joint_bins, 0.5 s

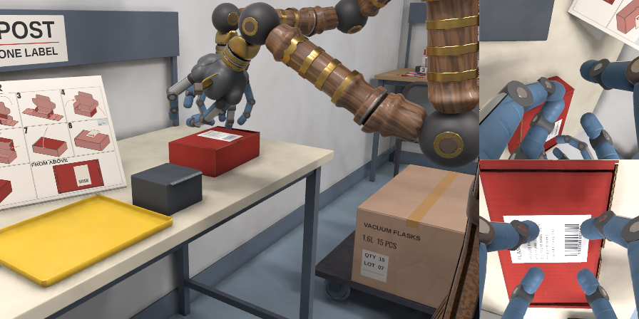R joints 28 58 -89 92 57 -91 -74, 666 -34 977, 2 0 -100, -73 69 -1, 69, tips 0 -43 180, 45 0 180, -1 46 181, -40 0 179. L joints 19 -14 -15 136 3 -82 -130, 574 234 1037, 65 -5 -75, 45 83 33, 33, tips 0 45 179, 7 3 178, -3 -8 177, -52 0 180. Torso joints 531. Base. Camera -103 1083 1264, 52 -80 -29, -84 -54 0

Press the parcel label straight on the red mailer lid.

147 145 141 155 152 103 127 79 128 129 128 125 128 127 128 126 127 128 128 128 119 110 150 159 137 106 122 24 128 128 128 128 128 128 128 128 128 128 128 128 128 128 128 128
